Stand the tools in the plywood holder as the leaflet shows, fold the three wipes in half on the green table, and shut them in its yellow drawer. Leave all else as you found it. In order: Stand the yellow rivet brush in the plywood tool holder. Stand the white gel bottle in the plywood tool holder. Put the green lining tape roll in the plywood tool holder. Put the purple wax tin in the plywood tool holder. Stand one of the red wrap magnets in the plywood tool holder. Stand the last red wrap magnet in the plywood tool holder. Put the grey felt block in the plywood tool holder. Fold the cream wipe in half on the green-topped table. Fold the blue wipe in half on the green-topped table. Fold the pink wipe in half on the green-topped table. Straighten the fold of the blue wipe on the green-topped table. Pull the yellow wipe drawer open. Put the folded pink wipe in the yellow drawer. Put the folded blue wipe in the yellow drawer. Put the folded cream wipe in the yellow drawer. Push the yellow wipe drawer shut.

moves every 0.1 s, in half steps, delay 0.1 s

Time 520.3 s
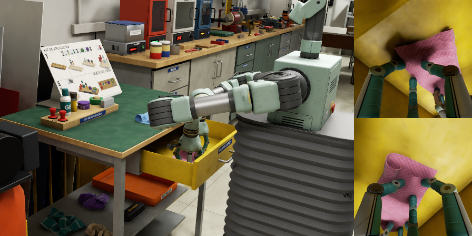C518 R531672673500600500588500453040t500472646i524514647m476514647e583603720 L521671636499598518412491546039t500528646i522487645m475486647e497595562

Rm499500500 Li503499502
L502500499i504498502
Ri502501501 Li505498503
hold
Li506497503
L502502499
Li507497502
hold
R504500502 Li508496502
hold
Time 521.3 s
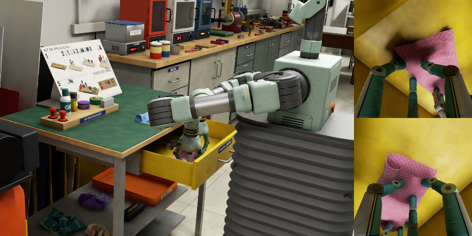C518 R531672673500600500588500453040t500472646i524514646m476514646e583603720 L521671636499598519412491546039t500528646i522487646m475486647e496595562

R506500506
R507500508 Li508496503
R508500509i502501502
R509500511 Li508496503
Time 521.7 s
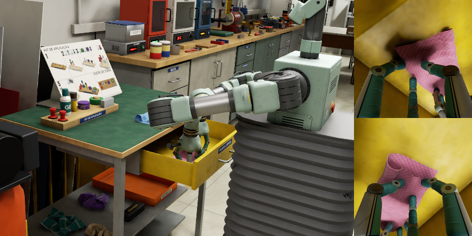C518 R532672674500600500588500453040t500472646i524514646m475514646e583603720 L521671636499598519412491546039t500528646i523487646m475486647e496595562

R510500513
R511500515m501500500 Li509496503
R511500515
R512500516
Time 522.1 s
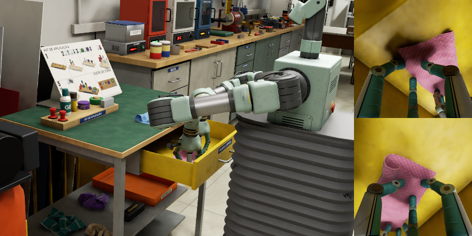C518 R533672676500600500588500453039t500472646i522514647m475514647e585603721 L521671636499598519412491546040t500528646i523487646m475486647e496595562

R511500515i505501501
R511500515
R510500510m501501500 Li509495503
R510500510i505501501
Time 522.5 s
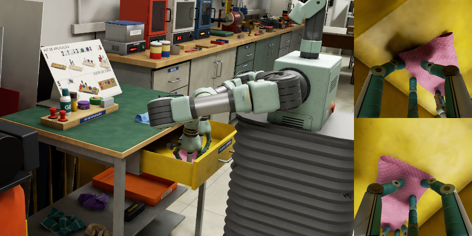C518 R534672678500600500588500453039t500472646i523514647m476514647e587602723 L521671636499598519412491546040t500528646i523487646m475486647e496594562

R508500509i505501501 Li510495503
Ri505501501
R505500504i505501501
hold
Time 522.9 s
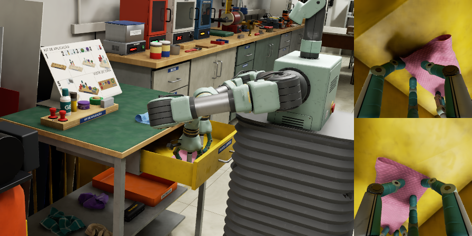C518 R535672679500600500588500453040t500472646i524514647m476514647e588602724 L521671636499598519412491547040t500528646i524486646m475486647e496594562

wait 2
R503490501 L502494496
R503480501m500499500 L502484496i511495503
R502464499 L501468497
R501448497i499500500 L498452497i506497501
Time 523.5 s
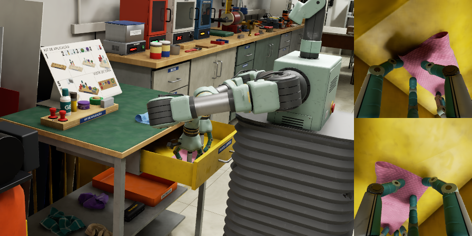C518 R535670679500600500588500453042t500472646i528515647m476514647e589601724 L521670636500598518412491547045t500528646i530483649m475486647e496594562

R499432491i497499499 L496434498498500501500i496502499
R499422487499500498500 L495420496496500500500i492504498
R499412482i497499499 L491410496492500498500i491504498
R499406478 L488404495489500497500
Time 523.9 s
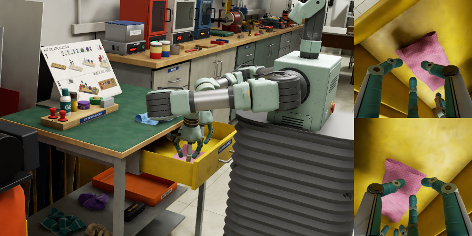C518 R535658678500600500588500453040t500472646i525514647m476514646e586594726 L520658635499599517412492547042t500528646i527485648m475486647e494585562

R499402475499500498500i499500500 L485400495489500497500i497501499
R498400473498500497500 L485398495487500498500
R496400472 L479400496487502498500
R489402476 L474404499486502496500
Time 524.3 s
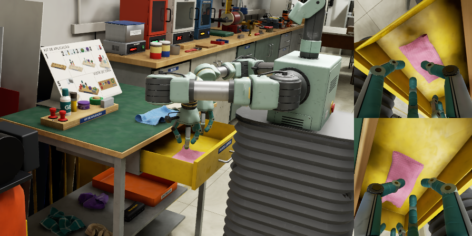C518 R535644674501600499588498453040t500472646i524514647m476514646e583587725 L518643634501599511412496547040t500528646i524486647m475486647e494576563

R472408484499500498500 L458412508486500496500
R455418494498500497500 L443422514489500497500
R435438507 L428442523489500497500
R420456518 L419460528489500497500
